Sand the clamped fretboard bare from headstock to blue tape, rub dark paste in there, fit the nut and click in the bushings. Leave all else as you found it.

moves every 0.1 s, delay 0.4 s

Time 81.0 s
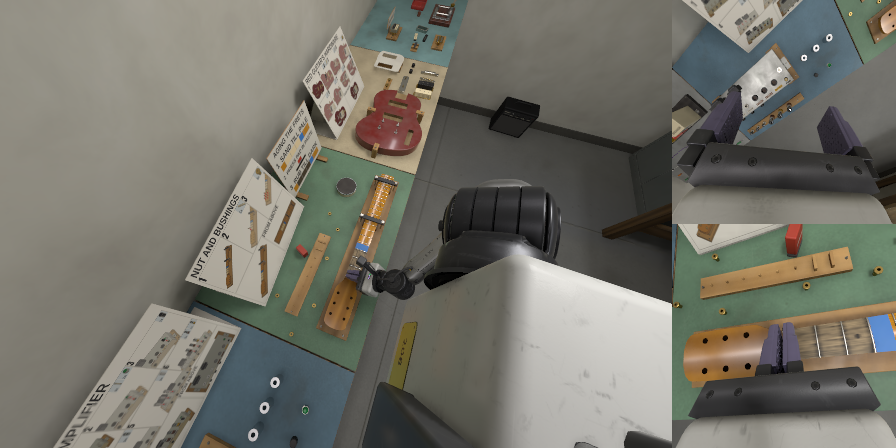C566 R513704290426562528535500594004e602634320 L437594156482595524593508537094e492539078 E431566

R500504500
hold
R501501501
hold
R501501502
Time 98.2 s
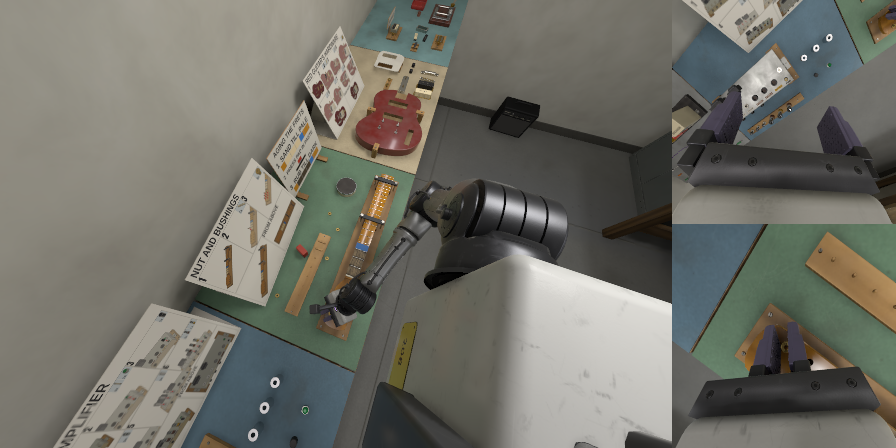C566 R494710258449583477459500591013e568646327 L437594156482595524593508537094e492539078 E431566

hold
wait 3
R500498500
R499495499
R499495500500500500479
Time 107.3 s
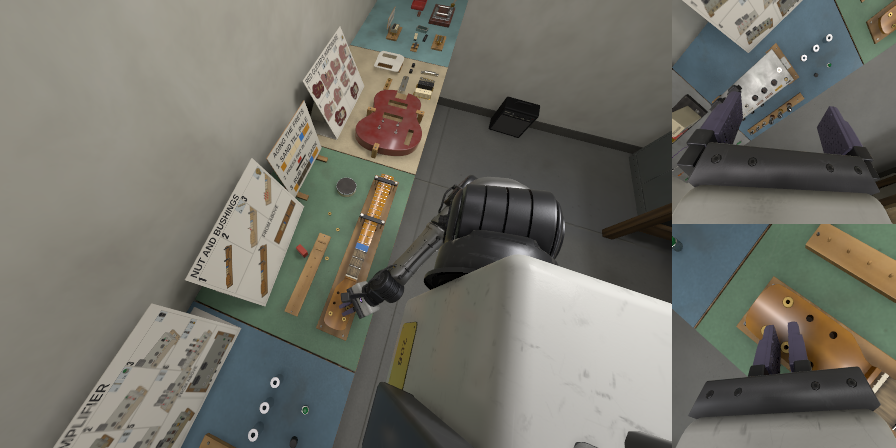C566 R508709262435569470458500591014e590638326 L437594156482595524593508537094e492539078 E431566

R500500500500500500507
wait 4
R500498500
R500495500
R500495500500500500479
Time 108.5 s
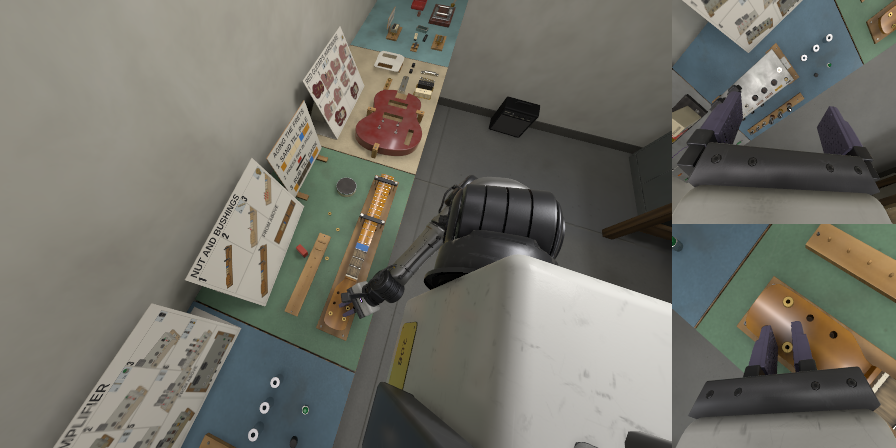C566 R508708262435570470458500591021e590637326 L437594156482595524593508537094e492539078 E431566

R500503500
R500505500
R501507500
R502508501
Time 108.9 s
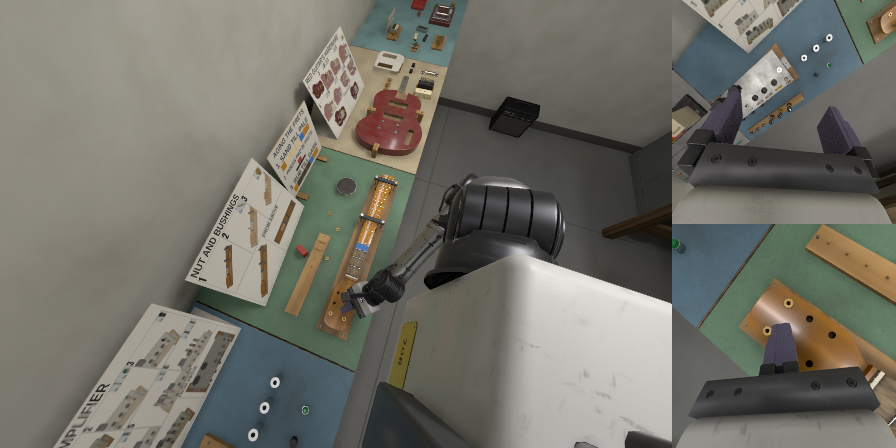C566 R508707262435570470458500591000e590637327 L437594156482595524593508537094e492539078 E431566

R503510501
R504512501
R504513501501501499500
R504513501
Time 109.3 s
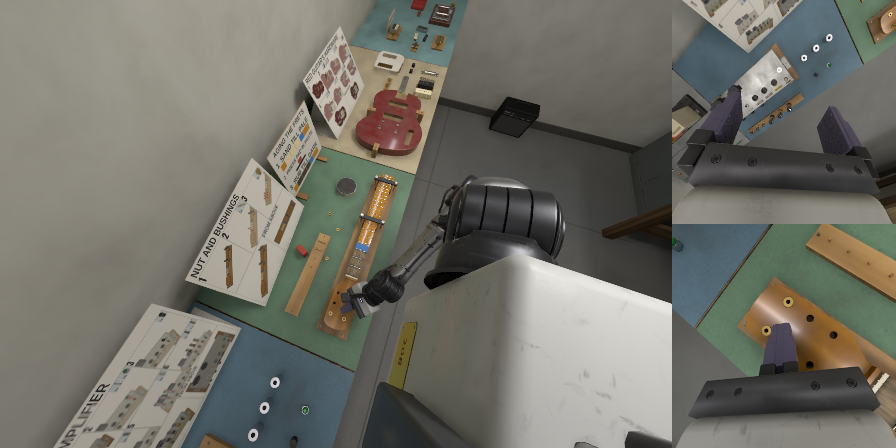C566 R508709262435569469458500591000e590637326 L437594156482595524593508537094e492539078 E431566

hold
hold
R503510501
R503505501501500497530
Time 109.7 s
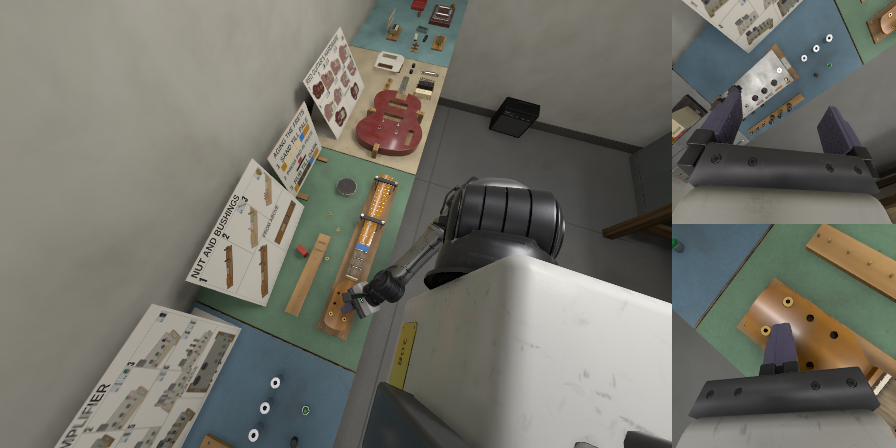C566 R508709262433568469458500591000e592638325 L437594156482595524593508537094e492539078 E431566

R501496502501501497500
R500486507501504498500
R496480521501510498500
R495483536500515498500
R494489547500518498500
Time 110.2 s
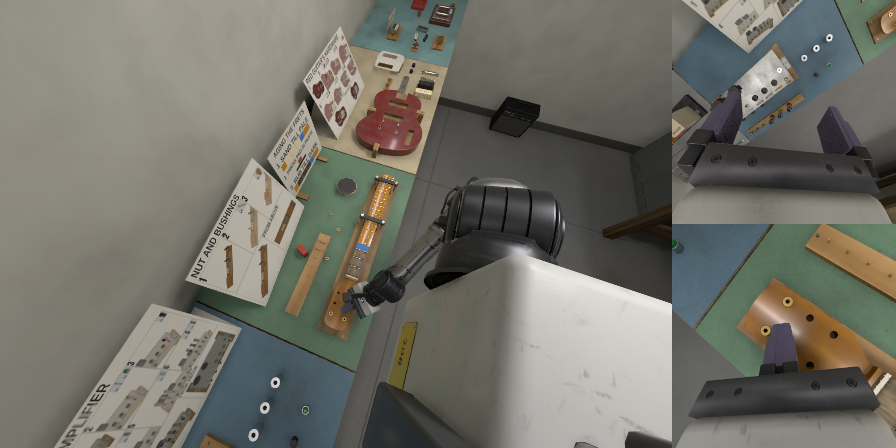C566 R508709262434568470459500591000e591637325 L437594156482595524593508537094e492539078 E431566

R495494551500519497500
R493498551500519497500
R493500551500519498500
R495503551500519498500e504493504
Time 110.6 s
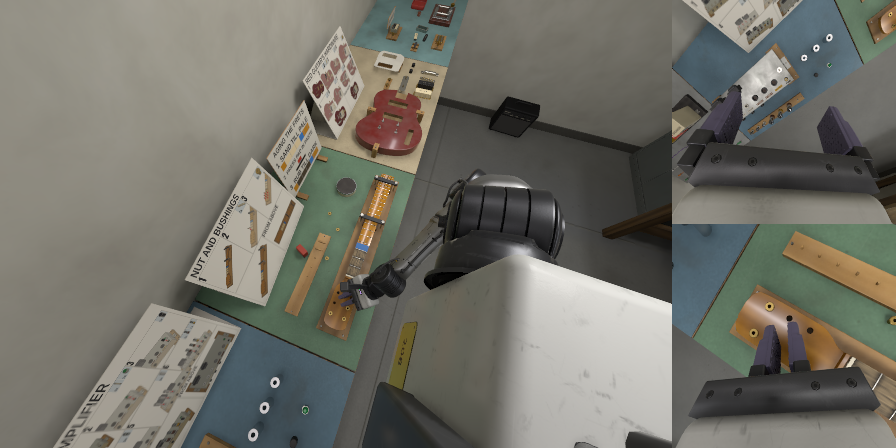C566 R507702271432571479471501596018e593633329 L437594156482595524593508537094e492539078 E431566

R495504551500518497500e502495503
R495506551500518497500e499497504
R495507551500519498500
R495509551500519498500
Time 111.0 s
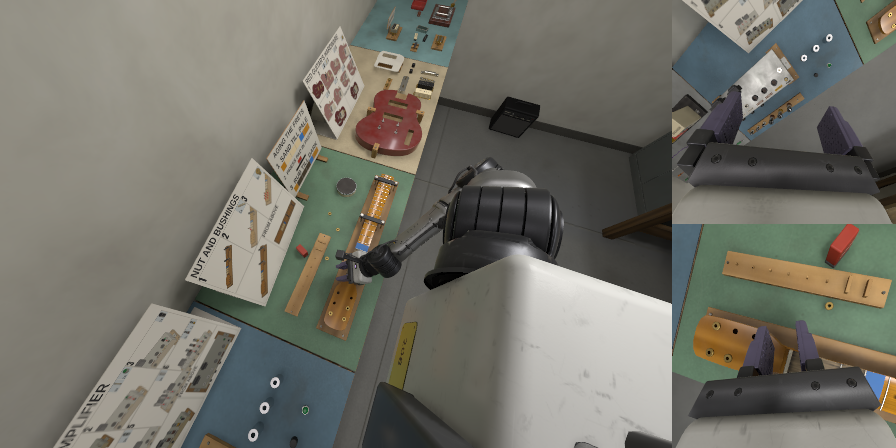C566 R504701296432574501503502600030e596627334 L437594156482595524593508537094e492539078 E431566

R495511551500518497500
R495514550500518497500
R496516545500517498500
R498515531500513498500
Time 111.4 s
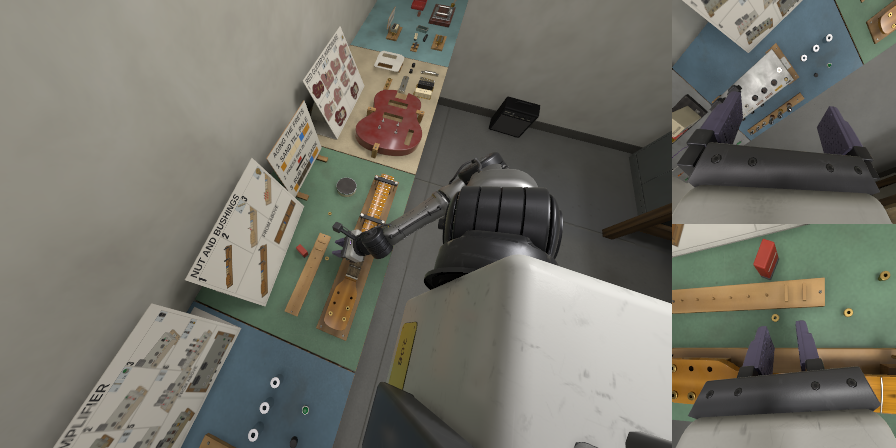C566 R502703316437576516527502596030e595626335 L437594156482595524593508537094e492539078 E431566

R499512518500508499500
R500507508
R500502502501501500500
hold
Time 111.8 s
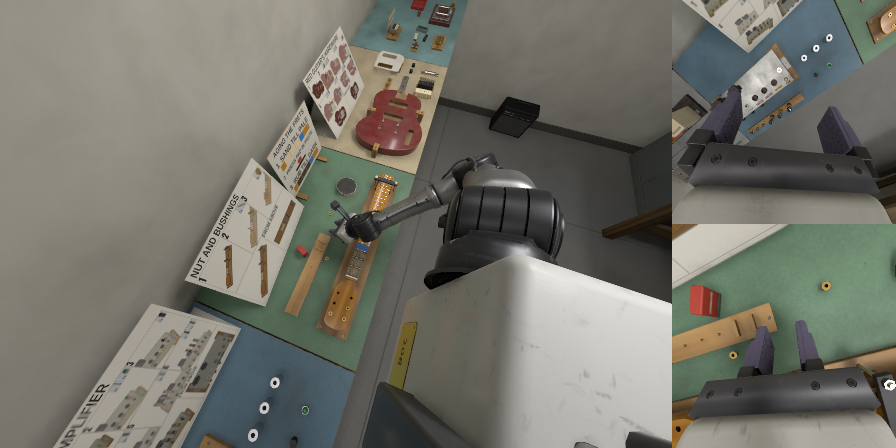C566 R499709337446578532552501586030e591628336 L437594156482595524593508537094e492539078 E431566

hold
hold
hold
R500504500500500500494
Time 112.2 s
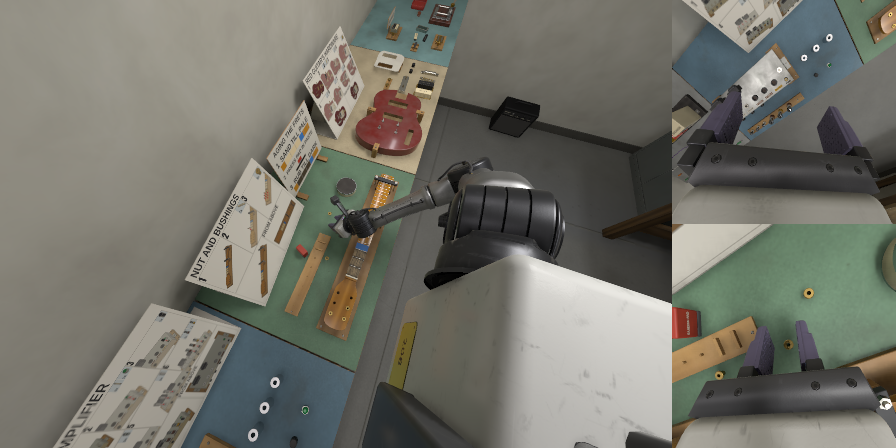C566 R499712342450579536558500581030e589630335 L437594156482595524593508537094e492539078 E431566

R500508500
R500514499
R500517500
R500513500
R500507500
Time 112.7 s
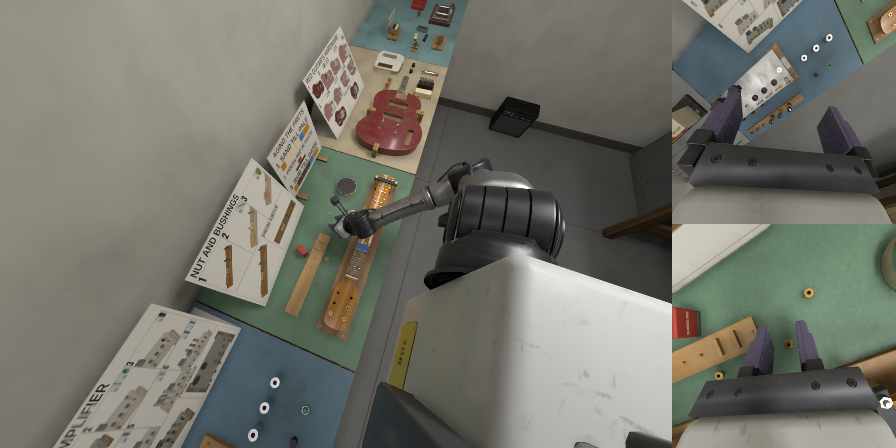C566 R499713342450578536558500581030e589631335 L437594156482595524593508537094e492539078 E431566

R500503500
R500501500
hold
R500500500500500499476
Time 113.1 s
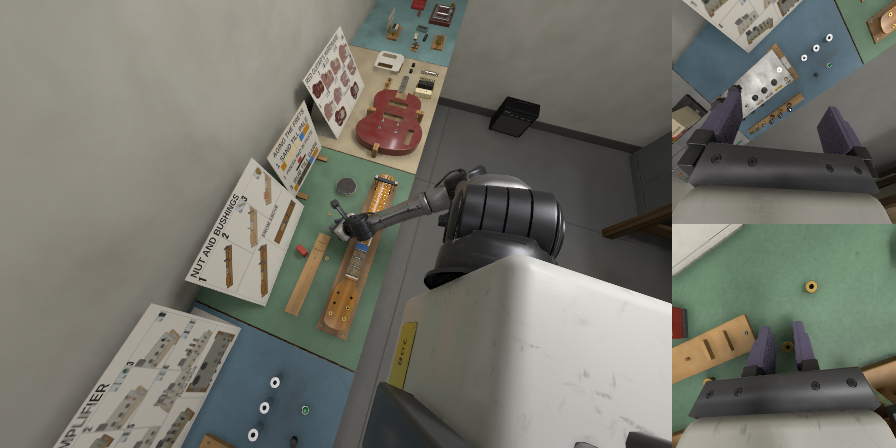C566 R499719342450578536558500581024e588634332 L437594156482595524593508537094e492539078 E431566

hold
hold
hold
hold
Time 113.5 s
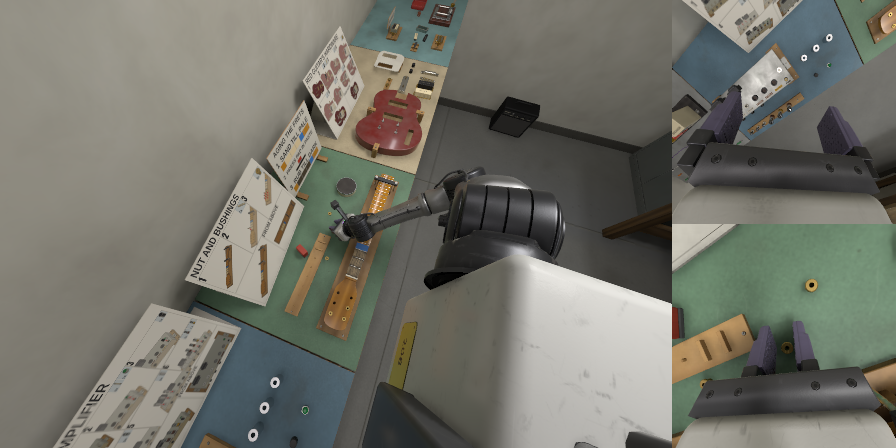C566 R499720342450579536558500581024e588634332 L437594156482595524593508537094e492539078 E431566

hold
hold
hold
R500496500e503499499
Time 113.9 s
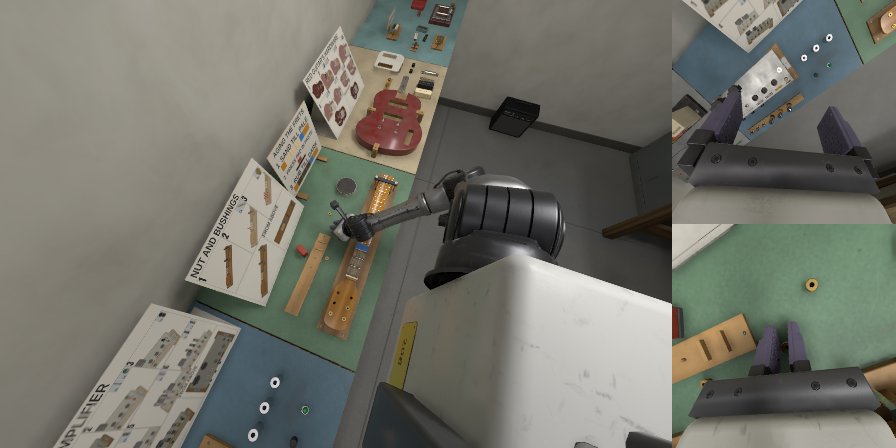C566 R499720342450579536558499581013e587634332 L437594156482595524593508537094e492539078 E431566

R500491499
R500483494
R500476487
R499473473
R498474460
R498479452
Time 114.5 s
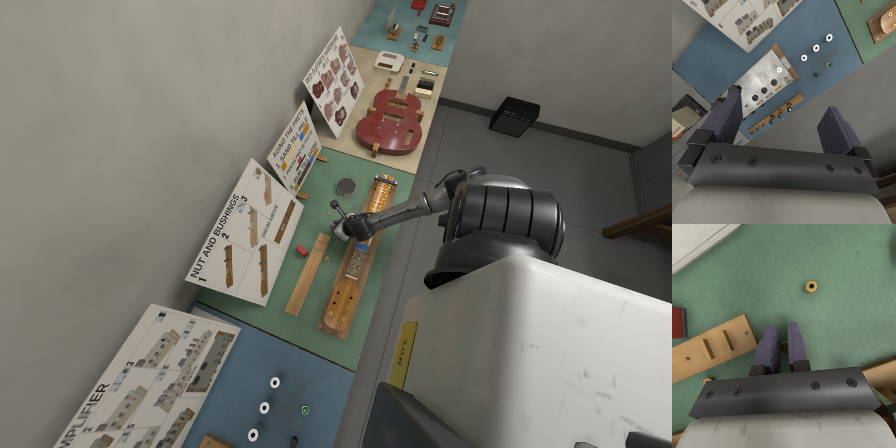C566 R499718342450579536558499581013e588634332 L437594156482595524593508537094e492539078 E431566

R498485450e506515476
R497489449e504519471
R497492448e502521469
R497495448e501521467
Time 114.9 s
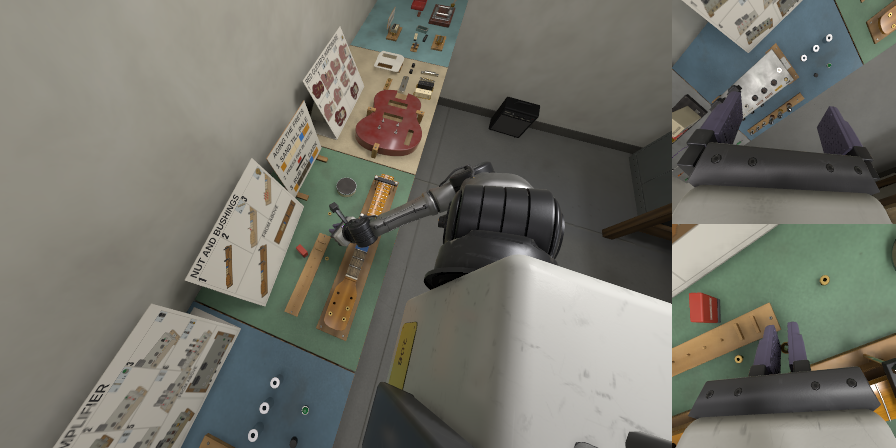C566 R499707331450579536558499581013e591632332 L437594156482595524593508537094e492539078 E431566

R498498448e499521464
R498500448e498520462
R497502449e497518461
R497505451e496516462
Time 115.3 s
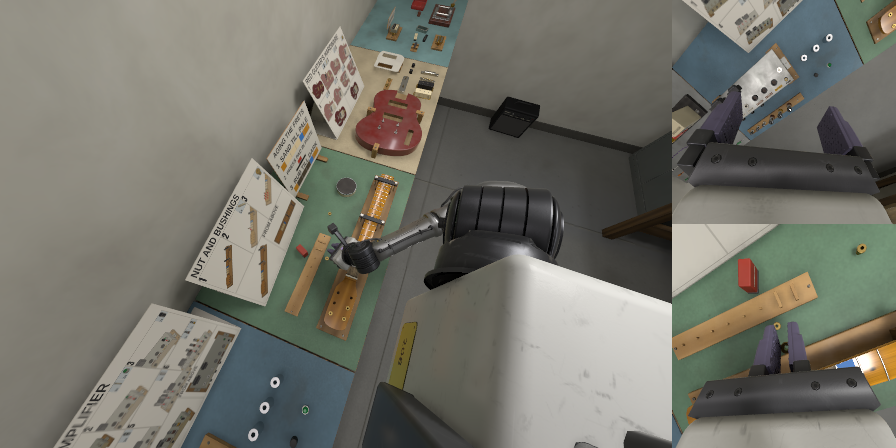C566 R498702309450579536558499581013e593639321 L437594156482595524593508537094e492539078 E431566

R498508456e496513465
R499511467
R499511479
R499510490
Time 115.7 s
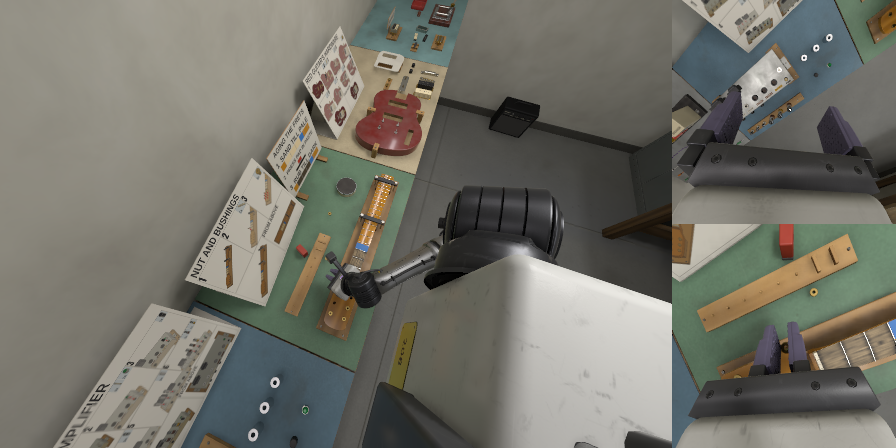C566 R497701283450579536558499581013e592650300 L437594156482595524593508537094e492539078 E431566

R500507497
hold
R500501500
hold
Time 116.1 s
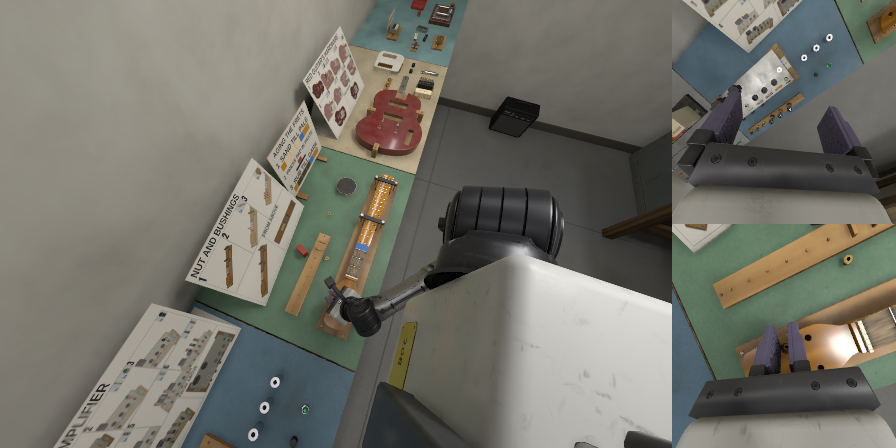C566 R497706271450579536558499581013e590653291 L437594156482595524593508537094e492539078 E431566

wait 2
R501501500
R501503500499500501500
R500504500
R500504501500500500500
R500503500
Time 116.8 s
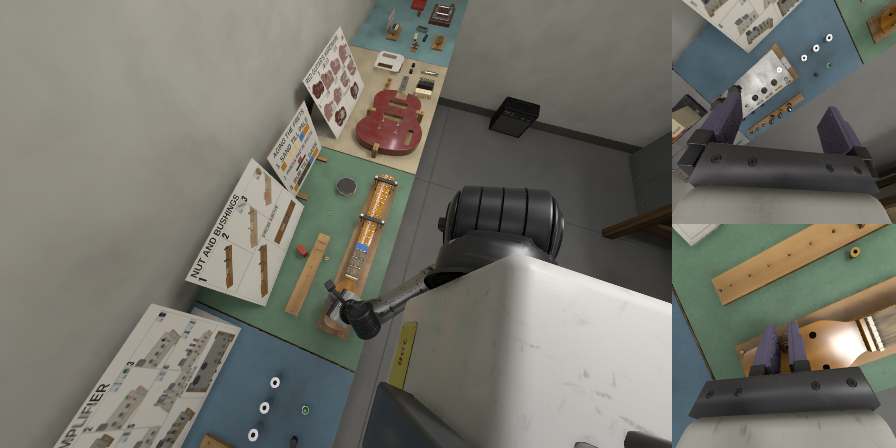C566 R497707270450579536558499581013e590653291 L437594156482595524593508537094e492539078 E431566

R500503500
hold
R500501500
hold
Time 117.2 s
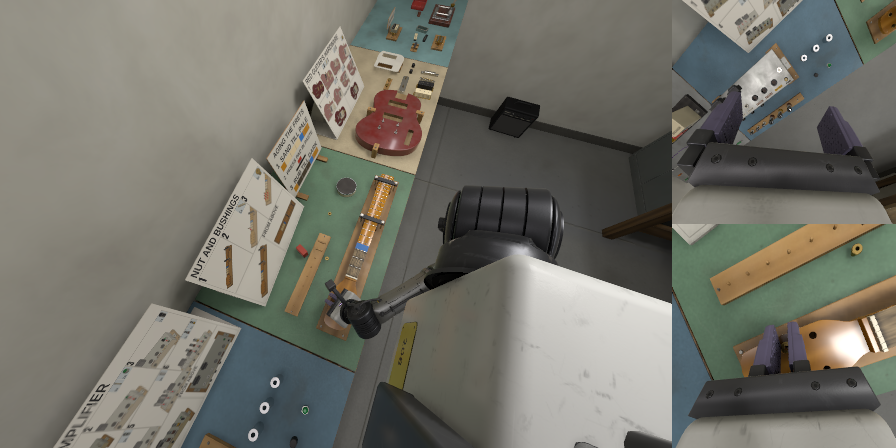C566 R497709270450579536558500581013e590653291 L437594156482595524593508537094e492539078 E431566

hold
R500500500500500500510
R500500500500500500508
hold
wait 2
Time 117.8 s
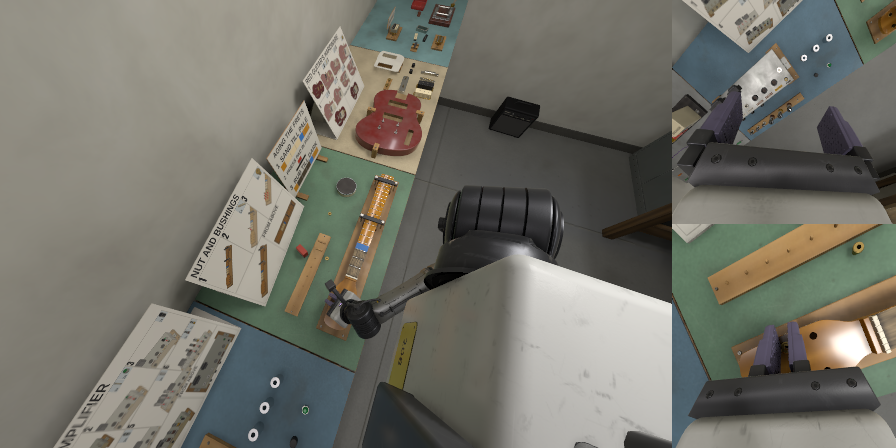C566 R497710270450579536558500581013e590653291 L437594156482595524593508537094e492539078 E431566

R500497500
R500495500500500500479
R500495500
R500497500
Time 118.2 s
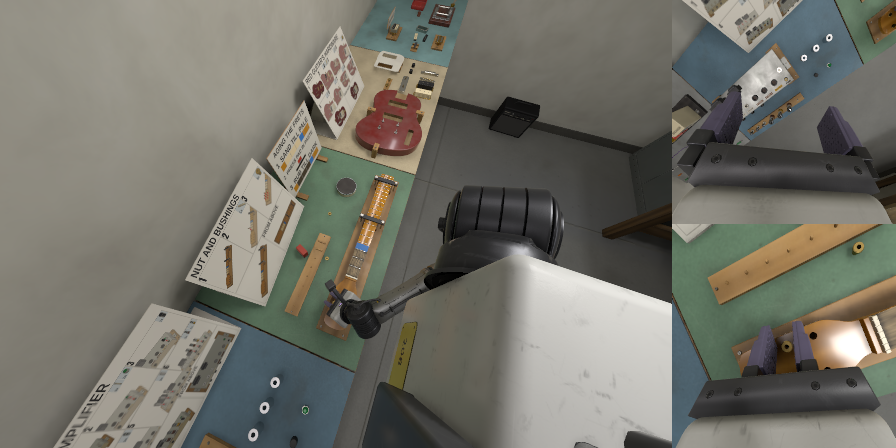C566 R497710270450579536558500581021e590653291 L437594156482595524593508537094e492539078 E431566

R500498500
R500500500
R500502500
R500504500
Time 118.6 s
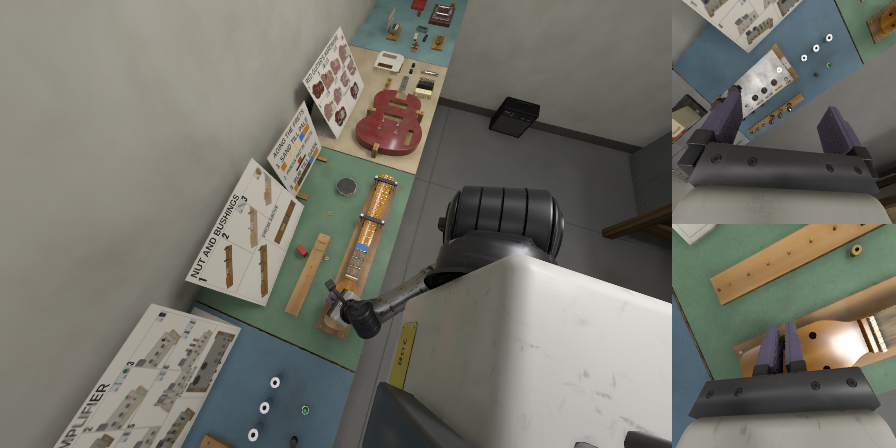C566 R497708270450579536558500581003e590653292 L437594156482595524593508537094e492539078 E431566

R501506500
R502508500
R502508500
R503511500
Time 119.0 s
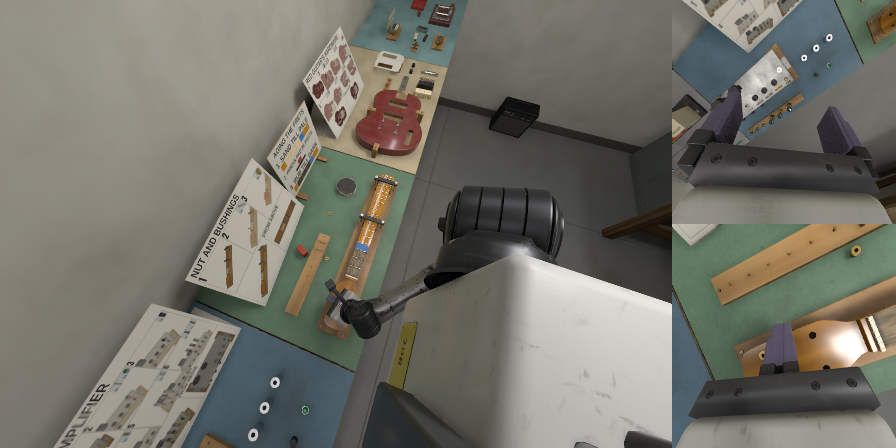C566 R497708270450579536558500581000e590653292 L437594156482595524593508537094e492539078 E431566

R504512500
R504513500
hold
hold
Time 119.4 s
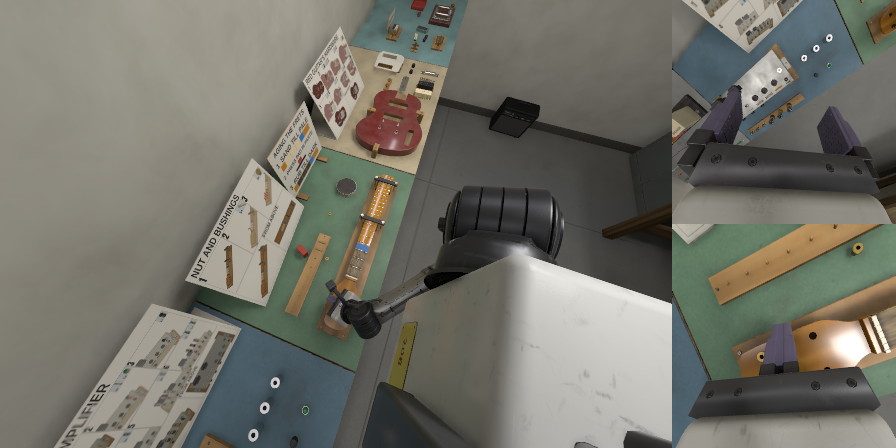C566 R497710270449578536558501581000e590653291 L437594156482595524593508537094e492539078 E431566

R503509500
R502505500500500498530
R501496501500501498500
R500487505500503499500
R499481520501508500500
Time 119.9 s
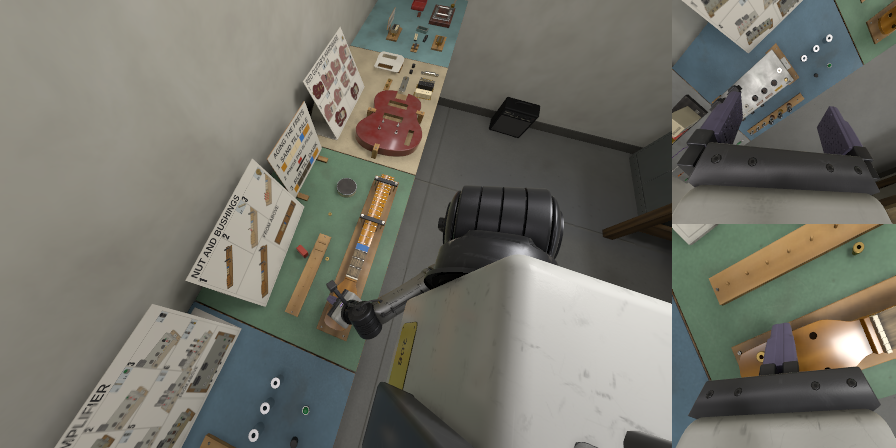C566 R497710270448578536558501581000e591653291 L437594156482595524593508537094e492539078 E431566

R498483536502513501500
R498488546502516501500
R499492551502517501500
R499496553503516501500
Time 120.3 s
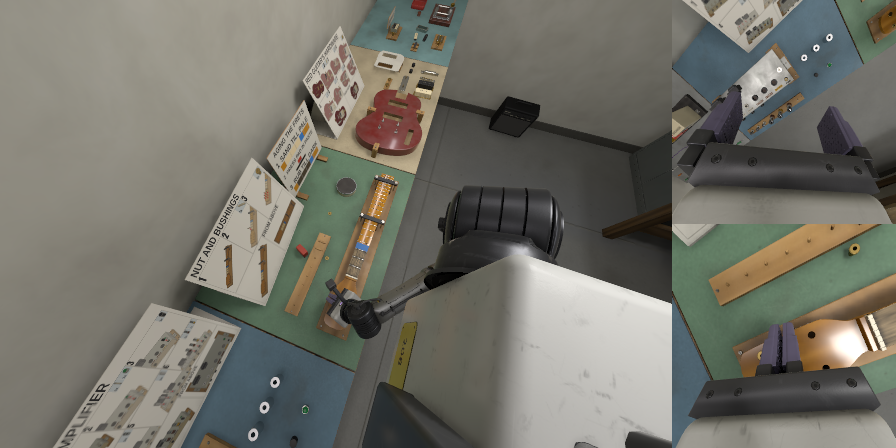C566 R497707271450579537560500580008e591653292 L437594156482595524593508537094e492539078 E431566

R498498553503516501500e495501507
R498500553502517501500
R499502552502517501500
R499503553503517501500
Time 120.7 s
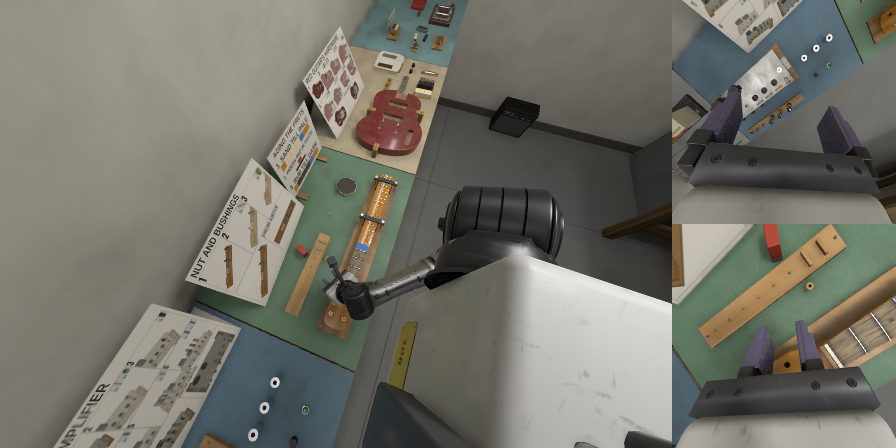C566 R496701292460577550578499563030e590652297 L437594156482595524593508537094e492539078 E431566

R499504552503517500500
R499505551502517501500
R499506551502517501500
R499508551502516501500
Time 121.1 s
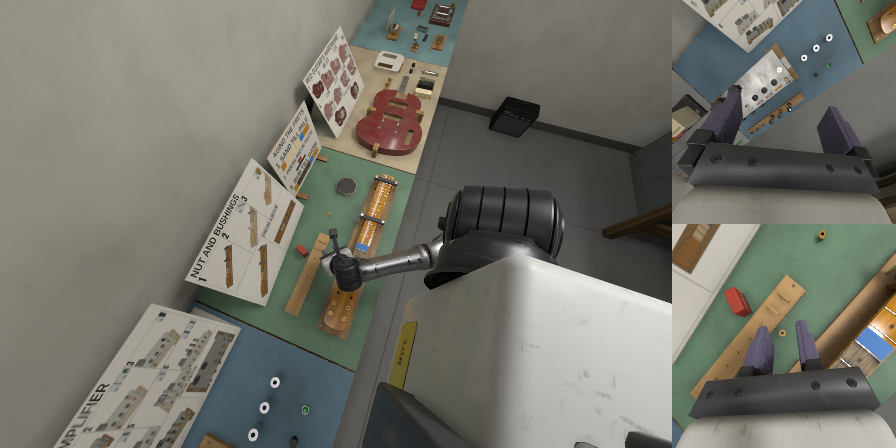C566 R495701313471575560590499544030e588652299 L437594156482595524593508537094e492539078 E431566

R499510550502516501500
R500513548502515500500
R499514542502514500500
R499513530502511501500
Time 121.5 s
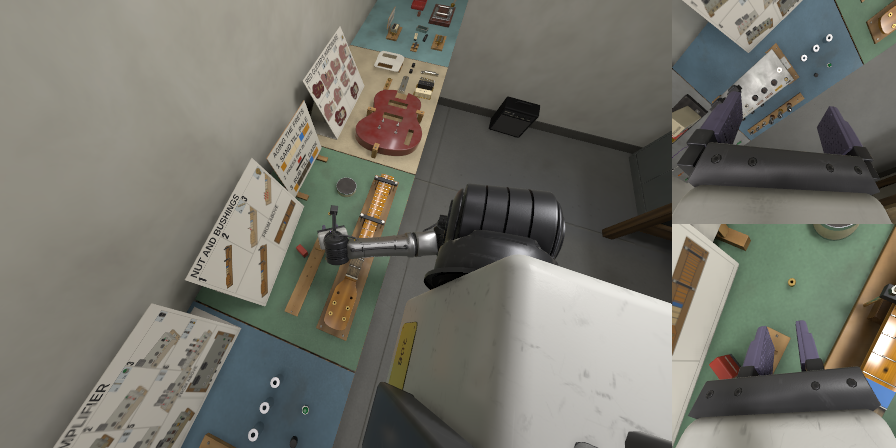C566 R495704338489572569599499517030e578654304 L437594156482595524593508537094e492539078 E431566

R500510518501507501500
R501506507
hold
hold
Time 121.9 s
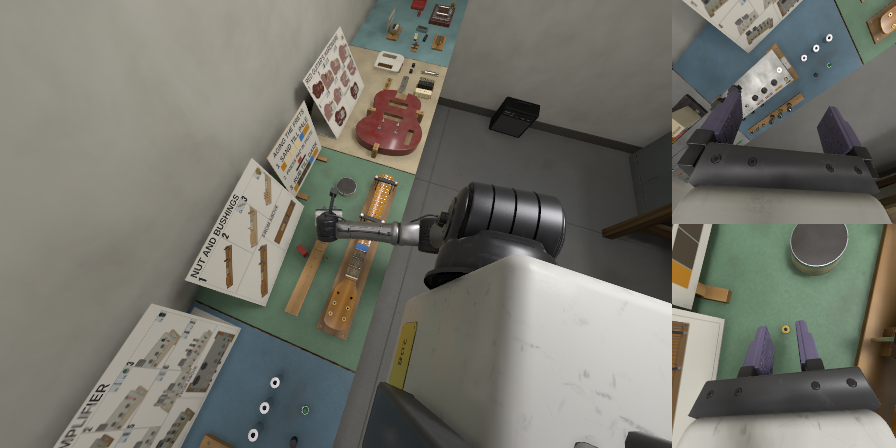C566 R494710358504570571600500494030e568656308 L437594156482595524593508537094e492539078 E431566

hold
hold
hold
R500504500500500500494
